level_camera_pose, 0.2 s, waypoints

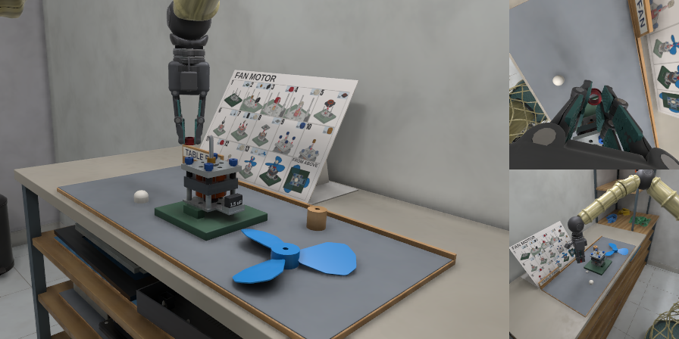R -130 177 949, 0 100 1, 99 0 12, 19. Camera 326, 1 26 97, 100 -3 0
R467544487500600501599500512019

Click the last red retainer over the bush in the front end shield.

R472537476500600500599500512010
